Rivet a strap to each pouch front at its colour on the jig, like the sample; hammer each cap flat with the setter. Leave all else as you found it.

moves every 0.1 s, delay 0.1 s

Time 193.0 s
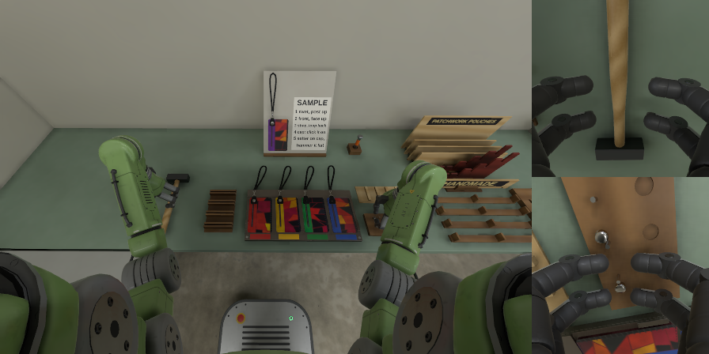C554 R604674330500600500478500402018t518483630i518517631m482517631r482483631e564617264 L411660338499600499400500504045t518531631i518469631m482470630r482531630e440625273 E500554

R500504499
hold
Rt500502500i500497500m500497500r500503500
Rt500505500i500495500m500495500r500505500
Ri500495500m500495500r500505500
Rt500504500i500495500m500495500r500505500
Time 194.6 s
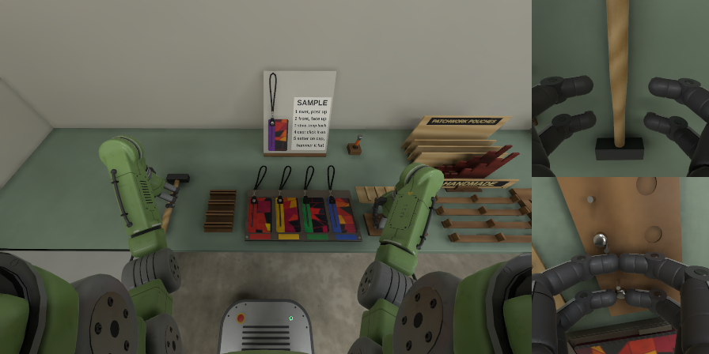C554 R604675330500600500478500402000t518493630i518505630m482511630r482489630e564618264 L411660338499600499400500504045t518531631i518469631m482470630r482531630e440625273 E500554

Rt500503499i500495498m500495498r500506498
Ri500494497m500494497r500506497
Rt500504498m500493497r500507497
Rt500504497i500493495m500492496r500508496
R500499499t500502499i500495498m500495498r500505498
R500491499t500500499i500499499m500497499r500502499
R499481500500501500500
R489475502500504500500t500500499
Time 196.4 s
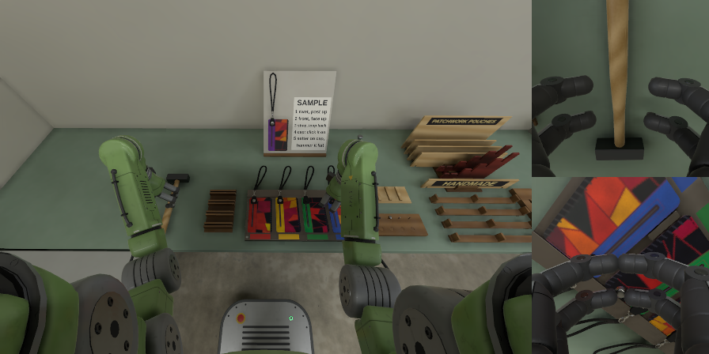C554 R558663340501600500430500429000t518492630i518505630m482511630r482489630e553619265 L411660338499600499400499504045t518531631i518469631m482470630r482531630e440625273 E500554

R459503509500514500500
R474509505501509501500
R489513502501505501500
R497510500
R500503499
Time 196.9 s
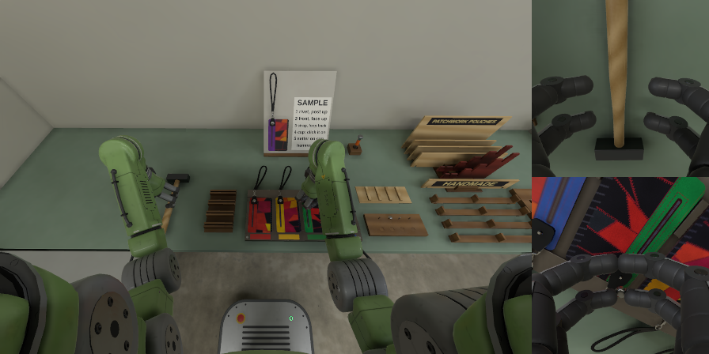C554 R542667344501600500417501444000t518492630i518505630m482511630r482489630e549622269 L411660338500600499400500504045t518531631i518469631m482470630r482531630e441625273 E500554

hold
hold
hold
R501506500
R501513500
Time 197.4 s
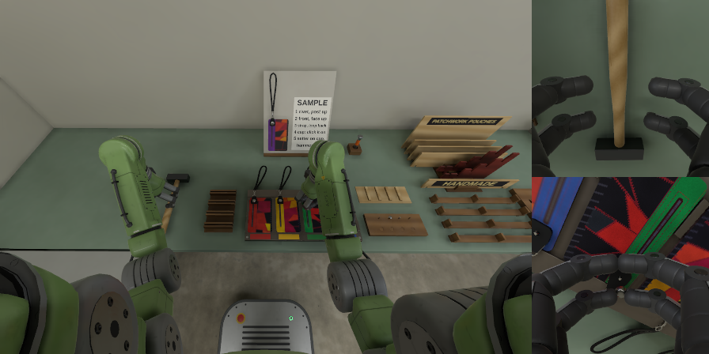C554 R542668344501600500417501444000t518492630i518505630m482511630r482489630e549623269 L411660338500600499400500504045t518531631i518469631m482470630r482531630e440625273 E500554

R501514499
R501511499
R500506499
hold
hold
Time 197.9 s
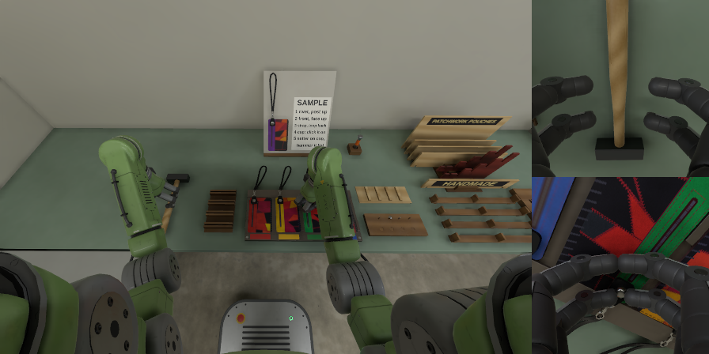C554 R542673344501600500417501444000t518492630i518505630m482511630r482489630e549626268 L411660338500600499400500504045t518531631i518469631m482470630r482531630e440625273 E500554

R501500499
hold
Rt500499500i500501500m500499500r500501499
Rt500495501i500506501m500502500r500498500
Rt500493501i500510501m500504501r500496501
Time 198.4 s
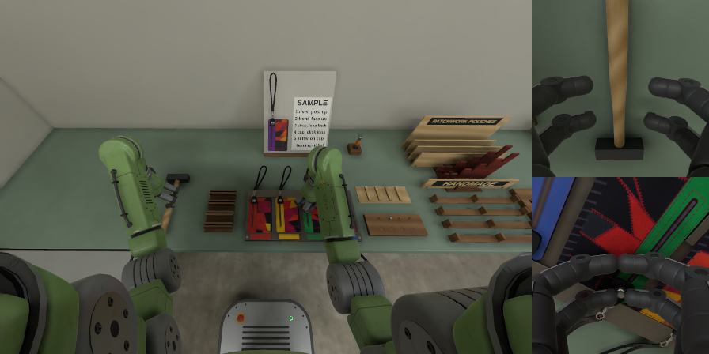C554 R543673344501600500417501444000t518491630i518506630m482511630r482489630e549626268 L411660338500600499400500504045t518531631i518469631m482470630r482531630e440625273 E500554

Rm500505501r500495501
Rr500497500
hold
hold
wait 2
R500495500496500498500
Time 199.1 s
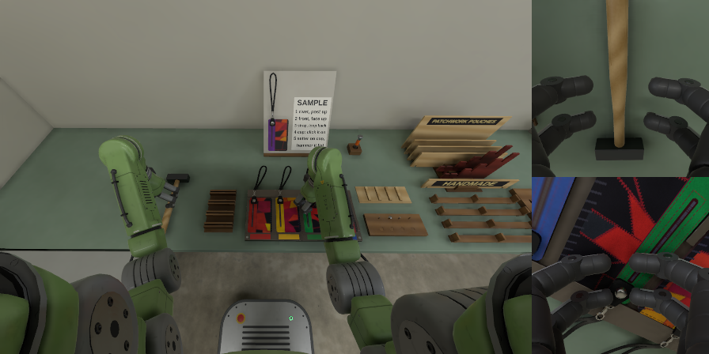C554 R543674344501600500417501444014t518485631i518515631m482516631r482485630e549626268 L411660338500600499400500504045t518531631i518469631m482470630r482531630e440625273 E500554

R499491500493500497500t500504500i500497500m500497500r500502500
R499493500495499498500t500506500i500495500m500495500r500505500
Rt500506500i500495500m500495500
R501499499t500504500i500495500m500495500r500505501
Rt500503500i500495500m500494500r500505500
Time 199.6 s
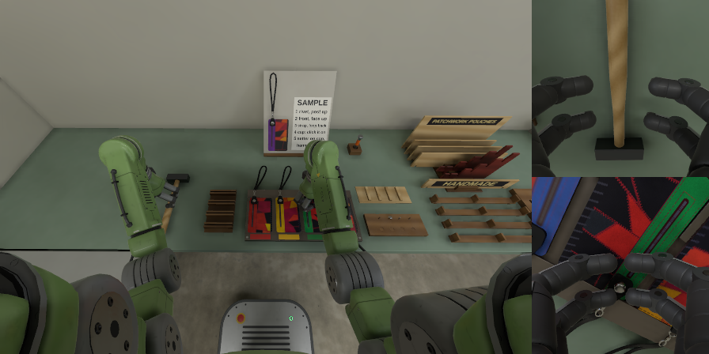C554 R542671344504600493418499443004t518491631i518511631m482512631r482489630e549622272 L411661338500600499400500504045t518531631i518469631m482470630r482531630e441625272 E500554

Rt500503500i500495500m500495500r500505500
R500500499t500504500i500495500m500495500r500505500
R500504499t500505496i500491495m500492495r500509495
R501508498t500508494i500486491m500487491r500513492
R501510498t500504497i500493496m500493496r500507496
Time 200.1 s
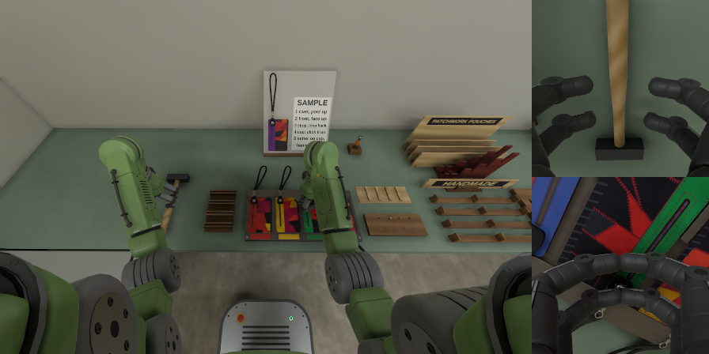C554 R542672344504600493418499443000t518494631i518506631m482506630r482494630e549622273 L411660338500600499400500504045t518531631i518469631m482470630r482531630e440625273 E500554

R501513496t500502499i500496498m500496499r500503499
R501516495t500501499i500497498m500497500
R502520495m500497500
R502522495i500497498
R502522494r500503503
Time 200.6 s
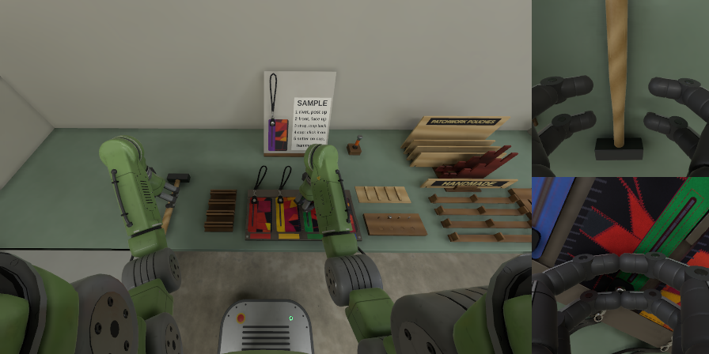C554 R542674346503600496418500443000t518494631i518506631m482506626r482494626e549625273 L412660339500600499400500504045t518531631i518469631m482470630r482531630e441625274 E500554

R502522494
R502520495t500501499
R501511496
R501501497i500498498
R501492499t500498499i500501499m500501504r500500504
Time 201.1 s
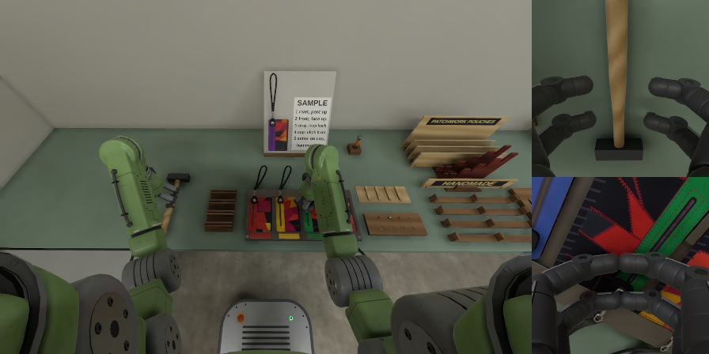C554 R542674345503600496418500443000t518493630i518506631m482506627r482494626e549625272 L412660339500600499400500504045t518531631i518469631m482470630r482531630e441625274 E500554

R501485499t500492500i500508500m500507503r500493503
R501483499499500499500t500489500i500512500m500511501r500489501
R500486498
R500493498
Rt500499500
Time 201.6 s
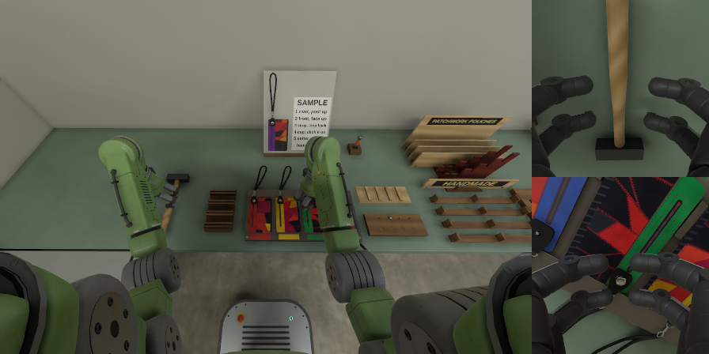C554 R542667344504600494418500443019t518482630i518517630m482516630r482484630e548620273 L411660338500600499400500503045t518531631i518469631m482470630r482531630e440625273 E500554

hold
hold
R501499499t500501500i500499500
hold
R500494499
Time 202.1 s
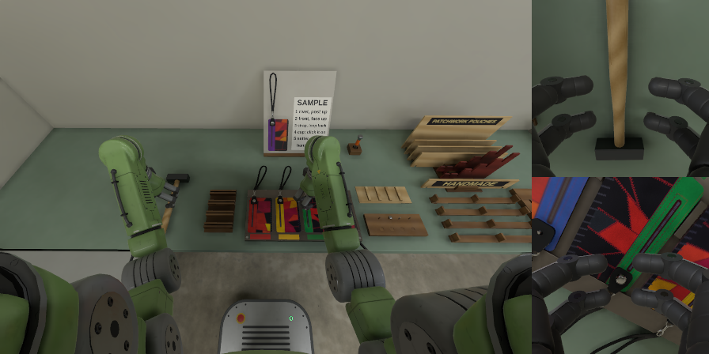C554 R542667344504600493418499443020t518482630i518518630m482517631r482483631e548620273 L411660338500600499400500504045t518531631i518469631m482470630r482531630e440625273 E500554

R500484499
R508477498500496500500
R521476496500488501500
R534483494500479501500
R545494492500472501500
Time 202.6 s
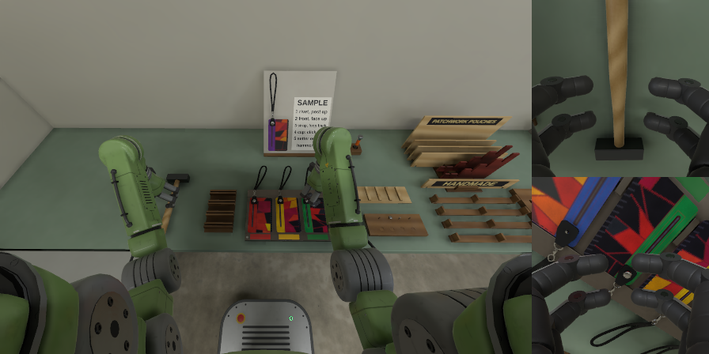C554 R549658343504600494426499433019t518483630i518517630m482517631r482483631e550615272 L411660338500600499400500504045t518531631i518469631m482470630r482531630e441625273 E500554

R552503492501469502500
R553505492501468502500
R553505491500467501500
R553505491500467501500
R553505492501468501500e514503500
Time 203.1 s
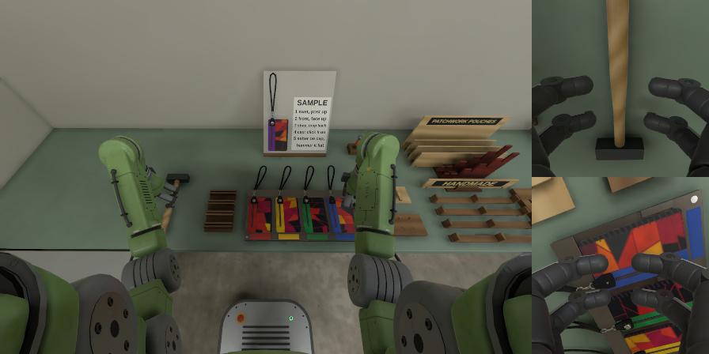C554 R576659339503600497476498403019t518483630i518517630m482517631r482483631e556612268 L411660338500600499400500504045t518531631i518469631m482470630r482531630e440625273 E500554

R552504492501468501500
R553504491501467501500
R553504492501467501500
R550507492501469501500
R544509493501472501500
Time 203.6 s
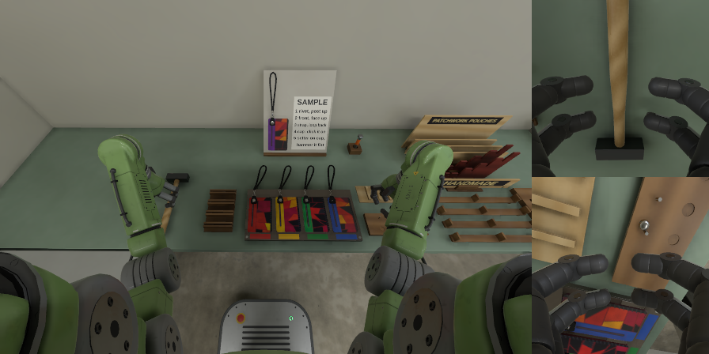C554 R605661336500600499536499407019t518483630i518517630m482517631r482483631e565610270 L411660338500600499400500503045t518531631i518469631m482470630r482531630e440624273 E500554

R532512495501479500500
R517515497501489499500
R505513498
R500506499500499499500
hold
